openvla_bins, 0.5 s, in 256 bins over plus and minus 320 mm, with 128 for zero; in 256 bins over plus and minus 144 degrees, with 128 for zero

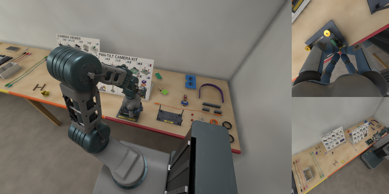R -80 95 793, 0 64 77, -9 77 -64, 13, tips 0 -18 155, 15 0 155, 0 15 154, -15 0 154. Base. Head -74 50. Camera 752, 0 -64 -77

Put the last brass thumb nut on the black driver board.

128 122 121 128 128 128 84 128 126 128 130 128 128 128 130 128 126 128 128 128 128 128 128 128
